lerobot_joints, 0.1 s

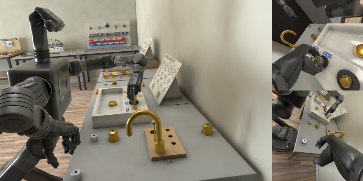R joints 103 125 -78 124 131 -91 -62, 177 -422 178, 1 1 -100, 39 92 1, 42, tips 15 18 124, 24 76 125, 6 76 125, -10 40 66, -22 39 60. L joints 89 47 -79 96 121 -84 -70, 423 157 113, 0 1 -100, 48 88 1, 35, tips 16 -22 124, 24 -72 125, 6 -73 125, -10 -43 56, -22 -42 51. Torso joints 240. Base. Camera 360 -895 519, 7 94 -33, 99 -10 -6
{"right_j1.pos": 102.9, "right_j2.pos": 125.4, "right_j3.pos": -77.7, "right_j4.pos": 124.0, "right_j5.pos": 131.3, "right_j6.pos": -91.4, "right_j7.pos": -61.9, "right_grip.pos": 44, "right_thumb_x.pos": 14.9, "right_thumb_y.pos": 18.4, "right_thumb_z.pos": 124.3, "right_index_x.pos": 23.6, "right_index_y.pos": 75.7, "right_index_z.pos": 125.1, "right_middle_x.pos": 6.3, "right_middle_y.pos": 75.6, "right_middle_z.pos": 125.2, "right_ring_x.pos": -9.7, "right_ring_y.pos": 40.3, "right_ring_z.pos": 66.0, "right_little_x.pos": -21.6, "right_little_y.pos": 39.3, "right_little_z.pos": 59.9, "left_j1.pos": 88.6, "left_j2.pos": 47.4, "left_j3.pos": -78.7, "left_j4.pos": 96.3, "left_j5.pos": 120.6, "left_j6.pos": -84.3, "left_j7.pos": -69.7, "left_grip.pos": 37, "left_thumb_x.pos": 15.9, "left_thumb_y.pos": -22.0, "left_thumb_z.pos": 124.4, "left_index_x.pos": 24.1, "left_index_y.pos": -72.0, "left_index_z.pos": 125.2, "left_middle_x.pos": 6.5, "left_middle_y.pos": -72.7, "left_middle_z.pos": 125.2, "left_ring_x.pos": -10.0, "left_ring_y.pos": -43.1, "left_ring_z.pos": 55.7, "left_little_x.pos": -21.8, "left_little_y.pos": -41.9, "left_little_z.pos": 51.0, "t1.pos": 239.9, "forward.pos": 0.0, "left.pos": 0.0, "turn_left.pos": 0.0}

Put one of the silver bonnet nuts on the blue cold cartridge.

{"right_j1.pos": 102.9, "right_j2.pos": 125.4, "right_j3.pos": -77.8, "right_j4.pos": 123.9, "right_j5.pos": 131.3, "right_j6.pos": -91.5, "right_j7.pos": -62.0, "right_grip.pos": 44, "right_thumb_x.pos": 15.0, "right_thumb_y.pos": 18.5, "right_thumb_z.pos": 124.3, "right_index_x.pos": 23.5, "right_index_y.pos": 74.9, "right_index_z.pos": 125.2, "right_middle_x.pos": 6.3, "right_middle_y.pos": 75.6, "right_middle_z.pos": 125.2, "right_ring_x.pos": -9.7, "right_ring_y.pos": 40.4, "right_ring_z.pos": 66.0, "right_little_x.pos": -21.3, "right_little_y.pos": 39.4, "right_little_z.pos": 59.6, "left_j1.pos": 88.6, "left_j2.pos": 55.6, "left_j3.pos": -79.1, "left_j4.pos": 107.7, "left_j5.pos": 111.9, "left_j6.pos": -68.1, "left_j7.pos": -42.1, "left_grip.pos": 40, "left_thumb_x.pos": 16.1, "left_thumb_y.pos": -20.5, "left_thumb_z.pos": 124.3, "left_index_x.pos": 24.1, "left_index_y.pos": -72.8, "left_index_z.pos": 125.1, "left_middle_x.pos": 6.5, "left_middle_y.pos": -73.3, "left_middle_z.pos": 125.0, "left_ring_x.pos": -10.4, "left_ring_y.pos": -42.6, "left_ring_z.pos": 55.9, "left_little_x.pos": -21.1, "left_little_y.pos": -41.0, "left_little_z.pos": 51.2, "t1.pos": 239.8, "forward.pos": 0.1, "left.pos": 0.0, "turn_left.pos": 0.0}
